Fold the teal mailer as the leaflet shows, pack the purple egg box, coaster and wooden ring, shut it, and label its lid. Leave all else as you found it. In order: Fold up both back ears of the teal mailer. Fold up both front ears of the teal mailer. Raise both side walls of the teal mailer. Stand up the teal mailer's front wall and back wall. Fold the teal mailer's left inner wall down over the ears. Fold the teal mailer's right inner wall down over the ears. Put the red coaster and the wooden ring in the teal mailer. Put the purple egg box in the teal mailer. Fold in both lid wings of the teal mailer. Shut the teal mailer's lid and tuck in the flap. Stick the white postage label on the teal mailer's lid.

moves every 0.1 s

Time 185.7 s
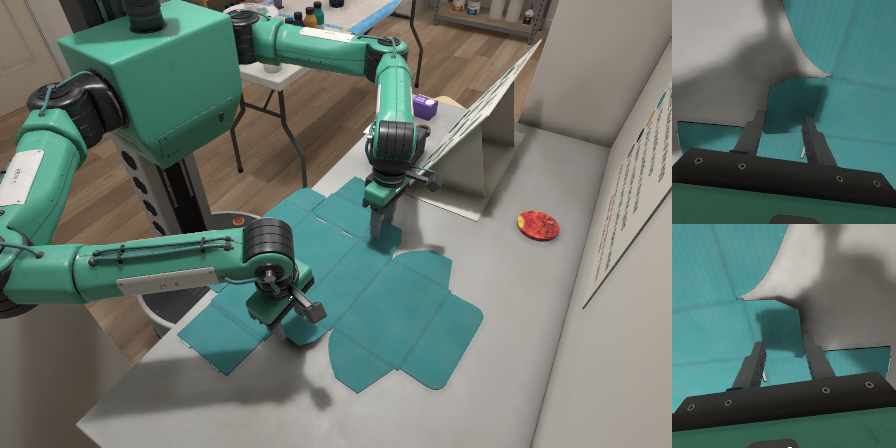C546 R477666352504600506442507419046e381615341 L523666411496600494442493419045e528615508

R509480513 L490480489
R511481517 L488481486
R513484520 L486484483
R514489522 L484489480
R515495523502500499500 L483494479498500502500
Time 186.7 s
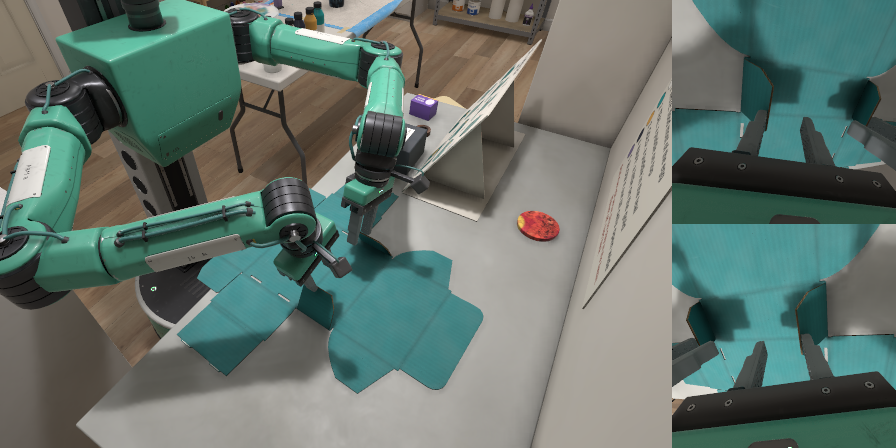C546 R490658371516596523444528422044e390614343 L509657393484596477444472422044e524614497

R507528512507500496500 L492528489493500505500
R506520511501500498500 L492521491498500501500
R503517509497500501500 L493517496502500498500
R502510505 L496511499
R501503502 L499503500
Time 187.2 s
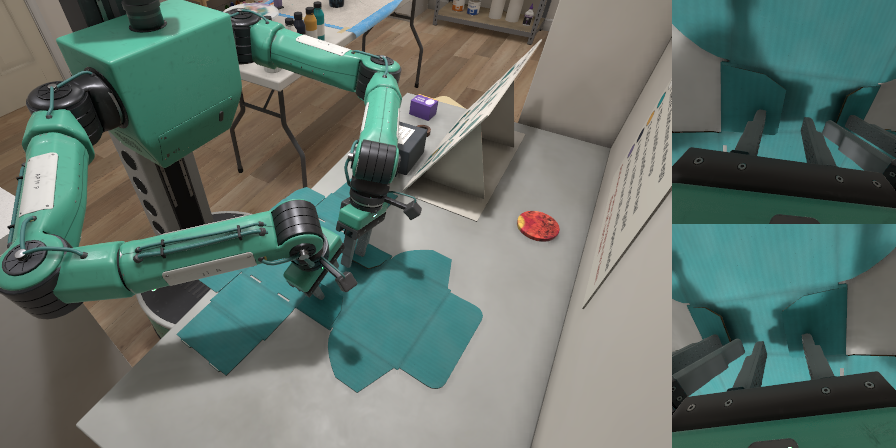C546 R493668375517596524445529422044e392621344 L507667389483596476444471422043e522621495

L500499501500500500500
hold
hold
hold
R499499502
L499499502
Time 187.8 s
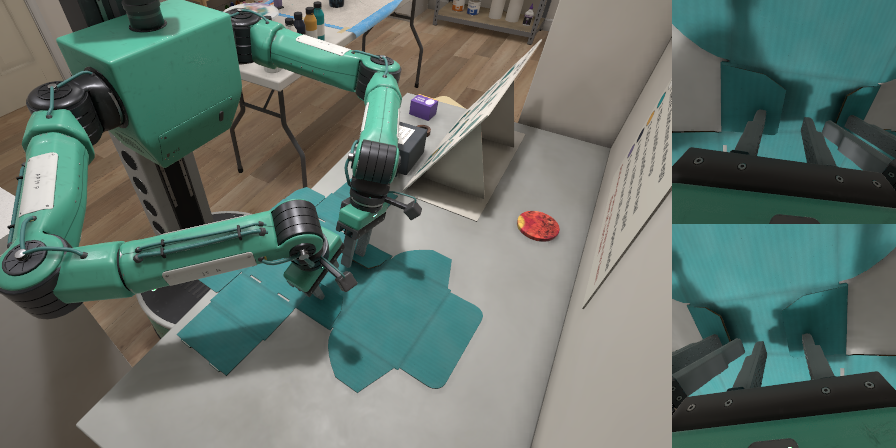C546 R493668375517596524445530422044e392621344 L507667389483596476444471422044e522621495

hold
R500499502
L500499501
hold
hold
R498488498 L502488504
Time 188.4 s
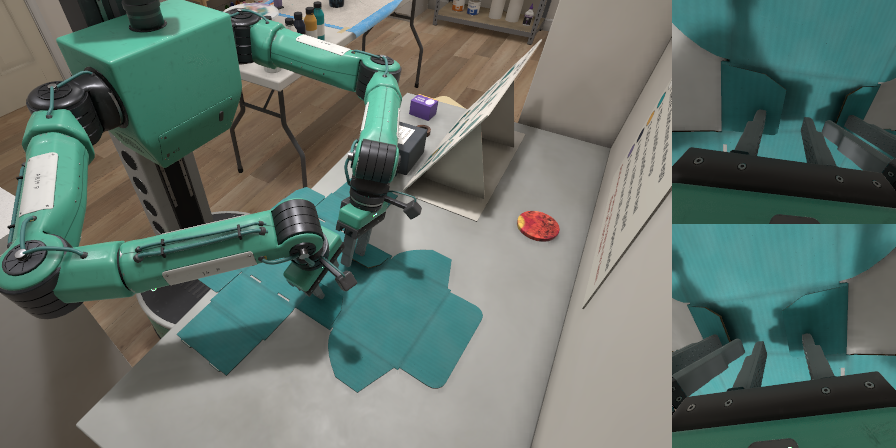C546 R493668375517596524445529422044e392621344 L507667389483596476444471422044e523621495

R495475495 L504475507
R492466492 L506466511
R487465490499500501500e493483497 L506466517
R476473487496500503500e485483495 L505473529504500497500
R464484487493500505500e478488493 L502485540507500495500
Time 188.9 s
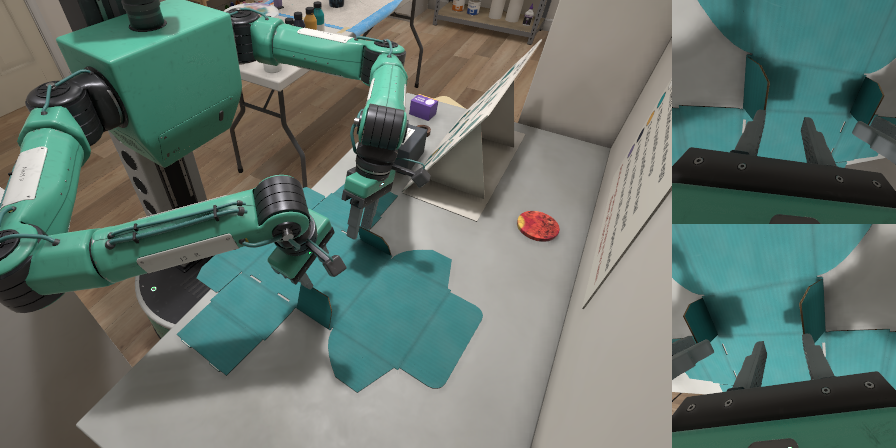C546 R488653370516596523444528422044e386613342 L510653395484596477444471422044e526613501

R455497493493501505500e470495492 L493498546507500495500
R452508503494500504500e466499493 L483508546506500496500
R451515510496500504500 L476515545505500497500
R452517513497500503500 L473518543504500498500
R453518514498500503500 L473519542503500499500
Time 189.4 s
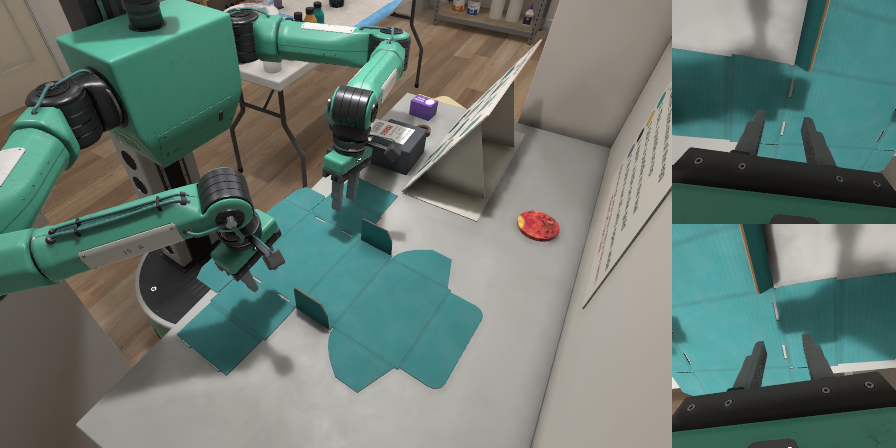C546 R464656370509599512442515420044e367613339 L502655419492599487443485420044e531613517

R453518514498500502500 L473519542503500499500e505504524
R454518514498500502500e464504501 L473519541503500499500e504506522
R456518513498500502500e467501502 L474518539503500499500e502508518
R467518510498500502500 L480518530502501499500
R479518507 L487518519
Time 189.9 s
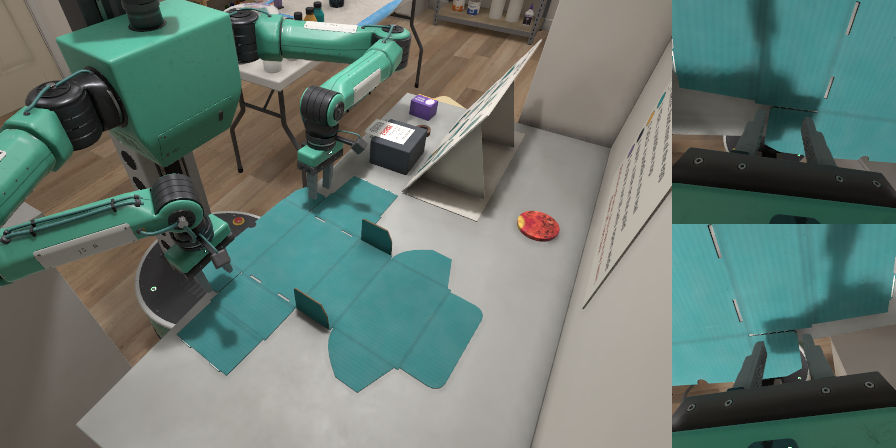C546 R438667377506600507442509419044e347615340 L487666441495600492442490419044e533616528

R491516503 L494517509501500500500
R497514501 L498515503
R499508501 L499508501
hold
hold
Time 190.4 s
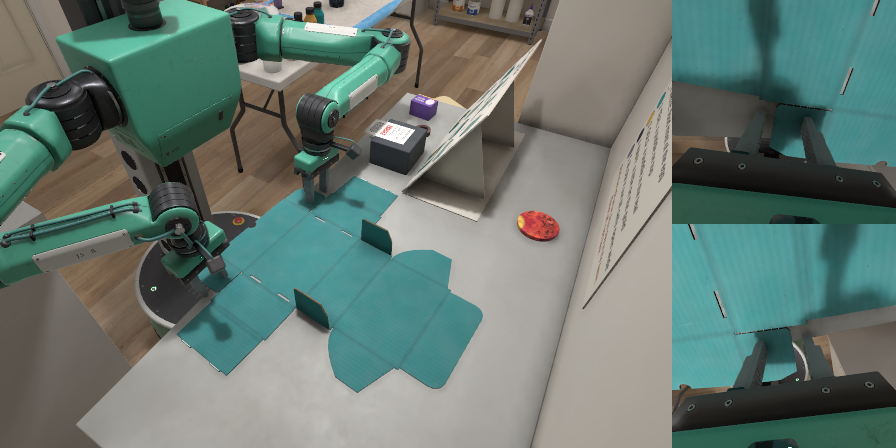C546 R435672378506600506442508419044e346617340 L486671443495600493442491419043e533618528

R502504504 L497503498
R504503508 L495503495
R506501510 L493502493
R507500511 L492501492
R505499508 L494500494
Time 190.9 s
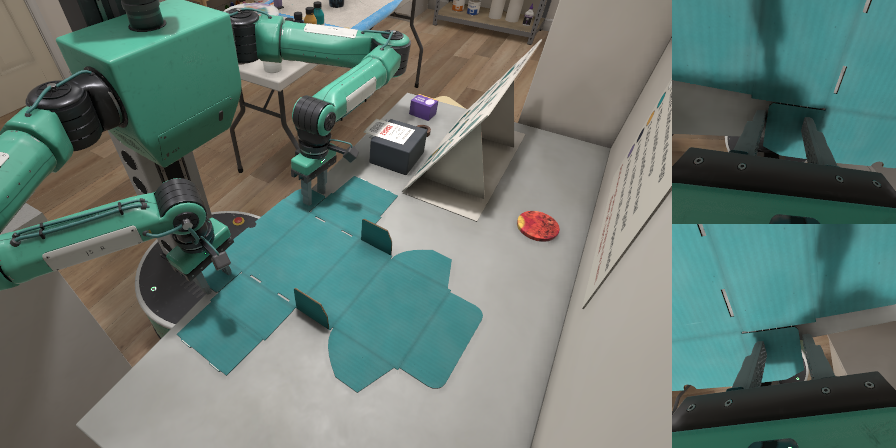C546 R437672380504600506442507419045e349617339 L484671441496600494442493419045e532618525

R503497505 L497498497
R502494505 L497494498
R502490505 L497490498
R503486506501500499500 L496486496
R505483508 L495484494
